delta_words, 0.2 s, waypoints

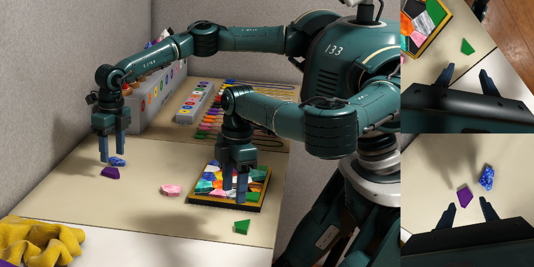R -212 656 1567, 1 100 0, 51 0 86, 55. L 93 610 1266, 0 100 0, 38 0 -92, 58. Base. Camera 715, 1 35 94, 100 -3 0

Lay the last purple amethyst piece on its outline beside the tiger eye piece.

R left 1 down 28 near 3 L away 1 B500499501
